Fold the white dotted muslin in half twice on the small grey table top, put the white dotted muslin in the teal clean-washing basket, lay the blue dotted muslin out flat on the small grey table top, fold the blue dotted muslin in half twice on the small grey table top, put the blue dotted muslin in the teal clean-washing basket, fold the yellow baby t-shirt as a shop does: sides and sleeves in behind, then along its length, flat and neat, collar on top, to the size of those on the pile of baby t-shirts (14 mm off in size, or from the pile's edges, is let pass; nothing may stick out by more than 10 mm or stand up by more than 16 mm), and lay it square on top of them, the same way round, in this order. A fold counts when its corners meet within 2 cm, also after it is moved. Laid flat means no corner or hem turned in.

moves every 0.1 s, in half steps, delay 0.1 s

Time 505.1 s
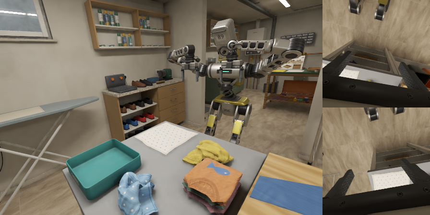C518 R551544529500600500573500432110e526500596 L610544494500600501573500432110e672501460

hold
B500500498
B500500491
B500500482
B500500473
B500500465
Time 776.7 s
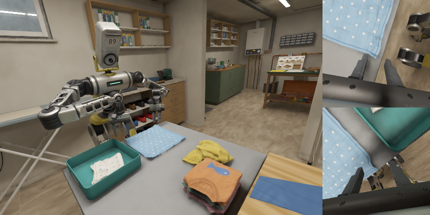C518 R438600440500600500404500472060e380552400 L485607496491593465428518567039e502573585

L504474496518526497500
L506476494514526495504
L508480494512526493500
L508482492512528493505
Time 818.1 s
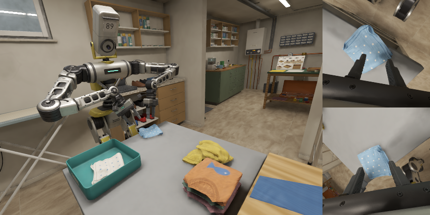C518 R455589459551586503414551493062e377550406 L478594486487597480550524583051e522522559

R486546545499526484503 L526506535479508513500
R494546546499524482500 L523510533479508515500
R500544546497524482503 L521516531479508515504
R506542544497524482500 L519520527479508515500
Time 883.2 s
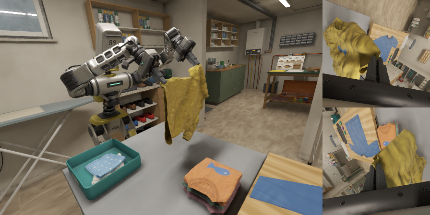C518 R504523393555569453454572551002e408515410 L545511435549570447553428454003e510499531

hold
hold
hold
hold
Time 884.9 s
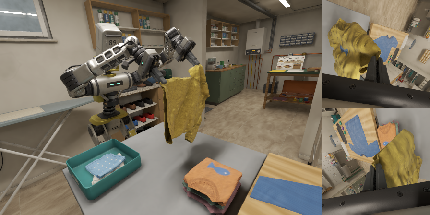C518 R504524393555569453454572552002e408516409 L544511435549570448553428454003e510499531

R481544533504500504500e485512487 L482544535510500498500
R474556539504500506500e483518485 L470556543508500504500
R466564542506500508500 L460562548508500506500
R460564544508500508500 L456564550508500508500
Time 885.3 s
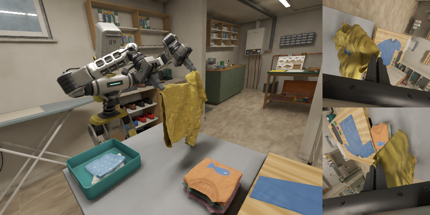C518 R498536402553573456451568554002e404520406 L538523445549573453553432449003e514501540

R456562546508498510500 L452564550508500510500
R454562546508498510500 L450564550508500510500
R454562546508500510500 L450562550510500510500
R456562546508500510500 L452564550511500512500e505512532
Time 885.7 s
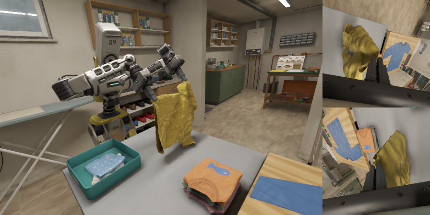C518 R490547410549578460447563557002e400526403 L529535454545578456556437446003e517505549

R456562544511498512500 L452564548511500512500
R456564544511498512500 L450562548511500512500
R454564542511498514500 L450566548513498511500
R454564544513498513500 L450566548514498509500
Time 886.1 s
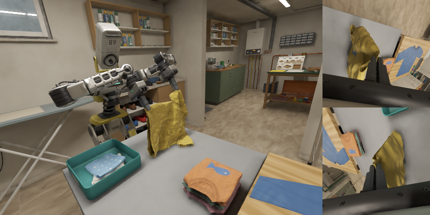C518 R480561420543584466442554561002e396532401 L519549465539584463561446441003e518509555

R454564544513498513500e490522494 L450566548518500509500
R454564542513500515500e488522495 L450566548519500511500
R456564544515498515500e492526498 L452566548519498511500e502508500
R456564544515498515500 L450566548519498513500
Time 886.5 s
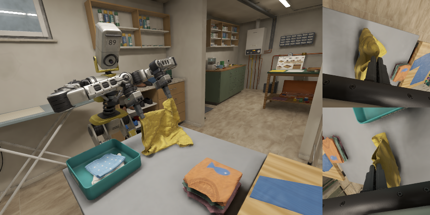C518 R469577431533591476436540565002e394537401 L507565477532591476565460436003e519512556

R456562542515498517500 L448566546519500513500
R456562542517498517500 L450568546519500515500
R456564542517498517500 L452568546517500517500
R456564540517498519500 L450566546517498517500
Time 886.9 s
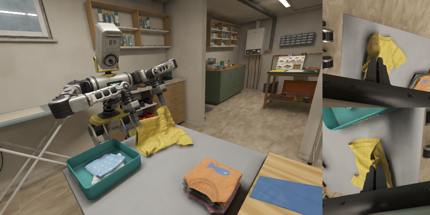C518 R461589439524596486432527568002e393545401 L497578486524596487568474432003e520516555

R456562540517498519500 L450566548517498517500
R456558540517500517500 L450566546517498519500e506522494
R458552540515500515500 L450562546517498519500
R462544538513498513500 L452556544517498519500
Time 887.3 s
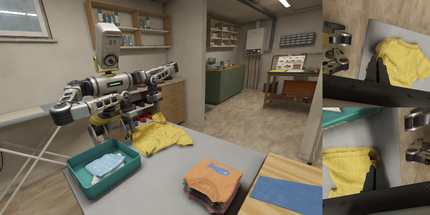C518 R450603449510600500429507570002e391552402 L485594497509600501572494431003e521522553

R467534531510498510500 L460544538515498517500
R475522523506500506500 L471530529513498513500
R487510513 L485514515508500508500
L494504504
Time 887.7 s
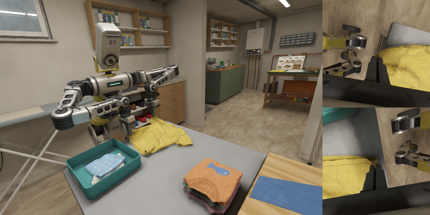C518 R445608454505600505428500569002e390556402 L479601504500599510572507431003e522526552

hold
L500500500
hold
R500500498 L500502500
R498502498 L496504498
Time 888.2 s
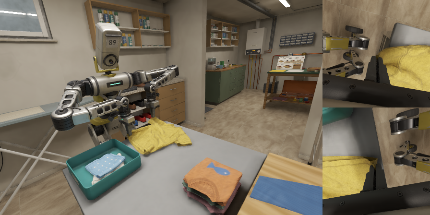C518 R445608454505600504428500569002e390556402 L479601504500599510572507431003e522526552

R496504498500502500500 L492508494502500500500
R494508498500504500500 L488514493
R494508498502504500500 L484518495502500500500
R494508500502504500500 L482518497504500500500
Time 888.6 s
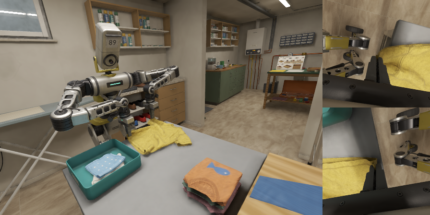C518 R444610454505600505430500571002e388556402 L476604503500599512572508431003e522528547

R494506502500506500500 L482518499
R494506504 L484518501504500502500
R494504504500504502500 L486516505
R494502504 L488512505502500500500
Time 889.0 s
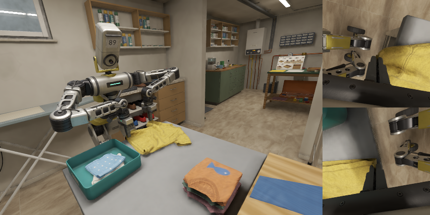C518 R443611454505600504432500573002e388557402 L473607503500599514572510432003e522530542

R496502504500502500500 L490508504
hold
hold
hold
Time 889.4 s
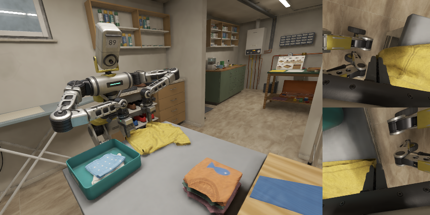C518 R442611455505600504433500574002e388558402 L471608503500599515572510432003e522531541

hold
R500496498502502502500 L502490498502500504500
R502492498506502504500 L506480494504500506500
R504490494508500508500 L511470487504500508500
R506488492508500508500 L517466481504502508500
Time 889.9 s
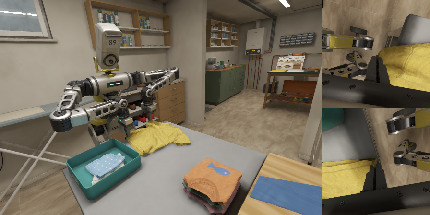C518 R443610454502600508433496574002e387557402 L473604502496599517572514432003e522529543

R507488488508500508500 L523468475504502508500e498478502
R509490486508500508500 L527472469504502508500
R511492485508500508500 L530476465504502508500
R511494485506498506500 L532480463504500506500
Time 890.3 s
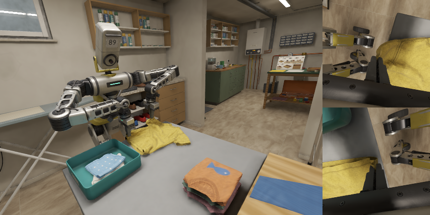C518 R445607451497599514433487574002e388556402 L478598496491598520570520431003e522525542

R511494485506498506500 L532486463502500506500
R511496483506500506500 L532490463502502506500
R511496483506500506500 L534492462504502506500
R511498483506500506500 L534494460504502506500
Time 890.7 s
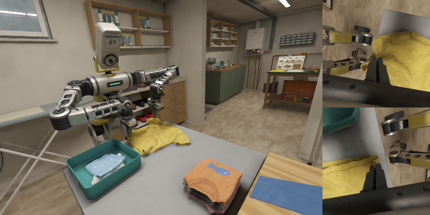C518 R447606448493598519434481572002e389555402 L485595487487597522568525432003e521526539

R511500483506500506500 L534498460502502506500
R511500483506500506500 L532502463502500506500
R511502483506500506500 L532506463504500506500e493502466
R511504483506500506500e510496502 L534510462504502506500
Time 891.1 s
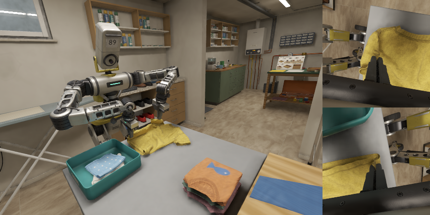C518 R449606444488597523434475571002e390555402 L492596479482595525567530432003e520527533

R511504483506500506500 L534512462504502506500
R511504485506500506500 L532516463502502506500
R509506486508500508500 L530520463502502506500
R509508486508500508500 L530522465504502506500
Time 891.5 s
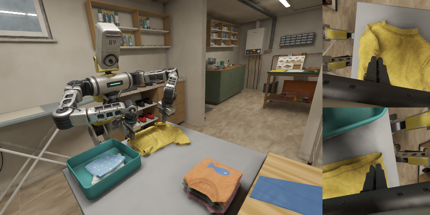C518 R452607441484595528436468570002e392555403 L500599471478594528564535432003e518531525

R509510486506500506500 L529526467504502506500
R509510488506500506500 L527530469504500506500
R508512490508500508500 L523534475504502506500
R506512492508500508500 L517538481504502506500
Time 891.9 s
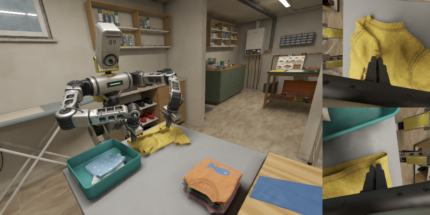C518 R454610438479592534438461568002e395556404 L505605464474591531561541432003e514537516

R504512494506498506500 L511534487502502506500
R502510496504500504500 L506526494502502506500
L502514498
R500502500502500502500
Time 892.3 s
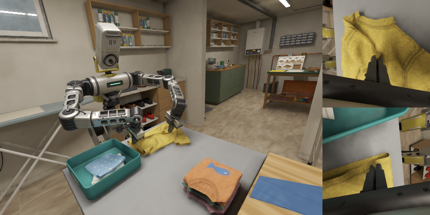C518 R454612437476590537439457566002e396557405 L507611462471590534559544432003e511541512

hold
hold
hold
L502500498500500500510
L502498498500500500513
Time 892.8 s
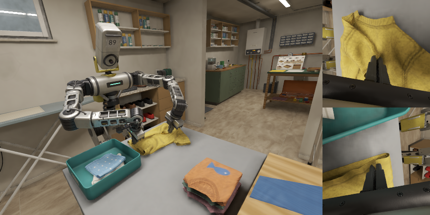C518 R454612437476590537439456566002e396557405 L507611462471590533559544432003e511541512

L502498498
L504496496
L510496490
L515494481
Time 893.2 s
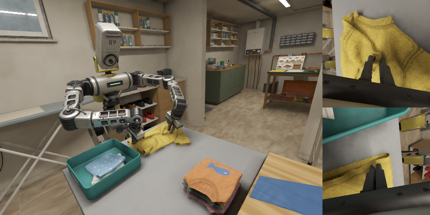C518 R454612437476590537439456566002e396557405 L508610461471590533559544432016e511541511

L523486475496500494500
L523476471490500490500
L503466480485500487500e513464517
L478462495483500485500e528454541
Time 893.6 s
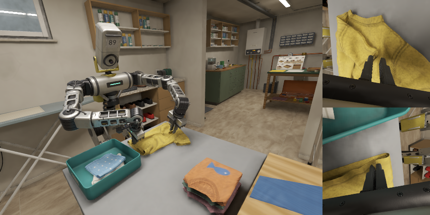C518 R454612437476590537439456566002e396557405 L512607456475593529561538430016e510538509

L460466504483500485500e528458549
R500500502 L452476504483500487497e520464537
L446486504485500489500
L444494508488500491497
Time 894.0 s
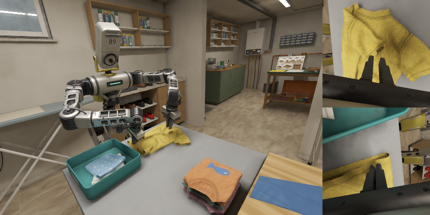C518 R454612437476590537439456566002e397558405 L503600456486598517564522427013e515530518

L444500506490500492500
L444504506492500492500
L444504508492500492500
L444502508492500492500
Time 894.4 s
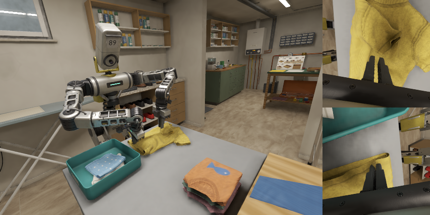C518 R454612437476590537439456566002e397558405 L491600458492599509565512425009e515528520

R500500500 L444504508492500492500
L442506509492500494491
L442506509492500494500e491490484
L444508506494500494500e487490477
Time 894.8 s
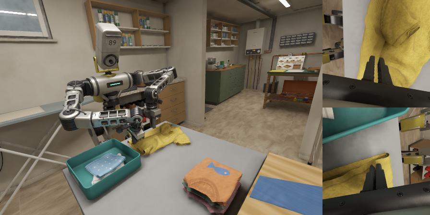C518 R454612437476590537439456566002e397558405 L479601460498600503566504425000e514526518

L448518504
L454530500498500500500
L470542499
L484548501
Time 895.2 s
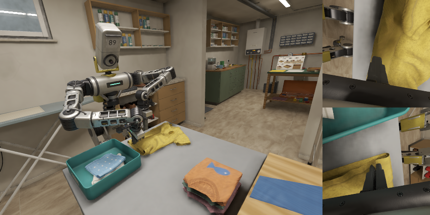C518 R454612437476590537439456566002e397558405 L468606461500600500566500425000e512529513

L496544500
L500532498
L502516500
hold
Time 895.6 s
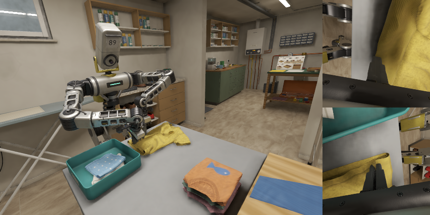C518 R454612437476590537439456566002e397557405 L467614461500600500566500425000e511533511

L500506500
hold
R500500500500500500510
R502500498500500500507
R502498498500500500504
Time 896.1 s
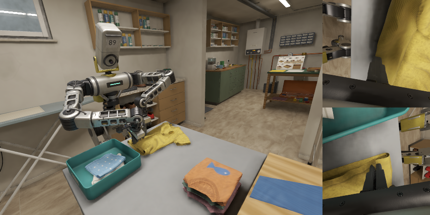C518 R454612437476590537439456566012e397558405 L467614461500600500566500425000e511533511

R502496498
R502496498
R508496492
R511494487498500500500
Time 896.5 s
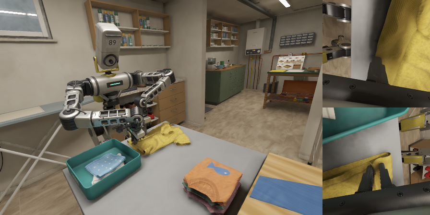C518 R455611437476590537439456566016e397557405 L467614461500600500566500425000e511533511

R511482487494500494500
R508472492485500489500
R502474496479502485500
R494484504475502485493
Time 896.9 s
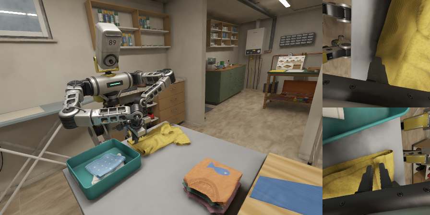C518 R457607435481593530437465569016e396554404 L467614461500600500566500425000e511533511

R484492511475502485500
R475500519479500489484e477486489
R471502523482500491500
R471504523484500491500
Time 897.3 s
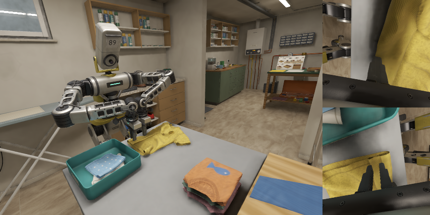C518 R453605438490599514435483574016e391551401 L467614461500600500566500425000e511533511

R473510521483500489500
R477520517483500489500
R487528513488500491500
R494534506
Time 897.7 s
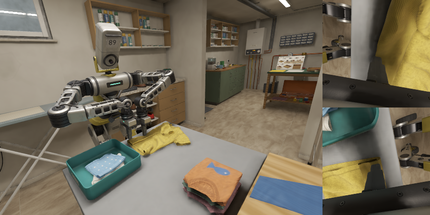C518 R447608442499600501434499575000e388553401 L467614461500600500566500425000e511533511

R498532500
R500524498500500500500
R500514500
L500506502
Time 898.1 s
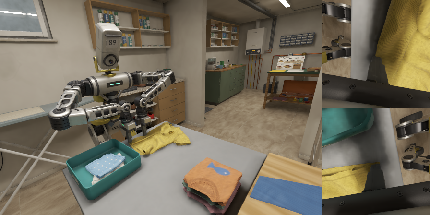C518 R447614442500600500434501575000e388555401 L467614461500600500566500425000e511533511

R496506504 L496506506
R490506510 L493506512
R485506517 L487506519
R481506521 L483504523
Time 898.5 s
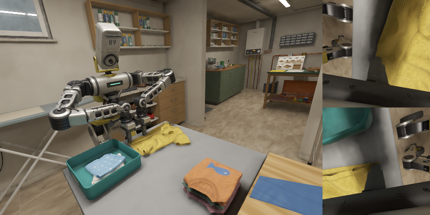C518 R446614444501600499434501575000e387555401 L466614462500600500566500425000e511533511

R479506523 L481504525e498496498
R479506521 L481504523e498494498
R481506519 L483504521
R485504515 L487504517
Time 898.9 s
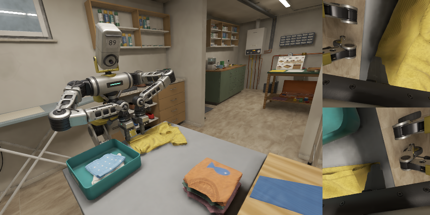C518 R443614448501600499434501575000e387557402 L462614466500600499566500425000e511531511

R490506508 L492504510502500500500
R494506504
hold
hold
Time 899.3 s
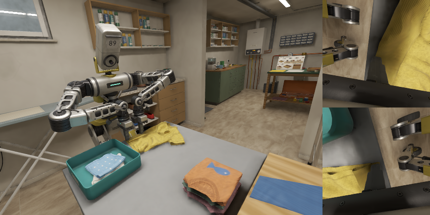C518 R441614449501600499434501575000e387557402 L461614468500600500566500425000e511531511

R496488502 L500488502
R498470500500500502510 L502470502502500500510
R508458492500502500507e504474496 L518456491500500500507
R515456483500502500510e506468496 L535454482498502498500
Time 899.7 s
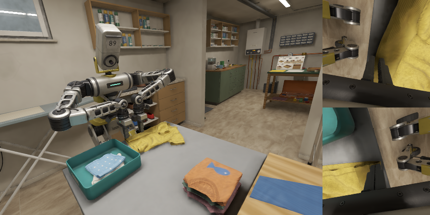C518 R442607448500600499435501576008e388554401 L463607467500600500566500425004e512528513

R525464475 L553460472498502498508
R529472469500502500506 L565468465498502498516
R530478465 L570474463496502498500
R532482465500502500506 L570478463496502496507
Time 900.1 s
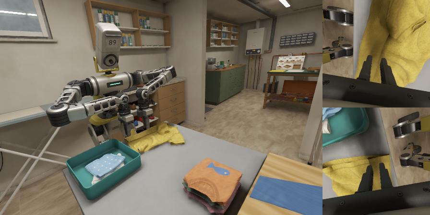C518 R447602443500600500436501576016e389549400 L475601460502600498565497424020e514525518

R534484464500502500500 L572480463498502496500
R532486465500502500506 L572484461498502496506
R532492465500502500500 L572492461496502496500e500500500
R534496462500502500505 L572498463496502496504e500500500
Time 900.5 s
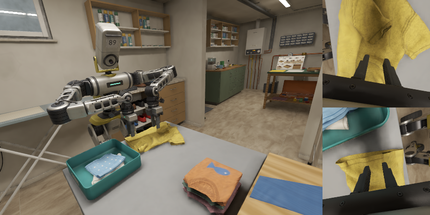C518 R454599435500600500437500577028e391547401 L491598452504600496563494423033e515525519

R536500460500502500500 L574502463496504496500e498504494
R536500460500502500506 L574506463496504496504
R534502460500502500500 L574510461496502496500
R534500458500504500504 L572512463496502496503
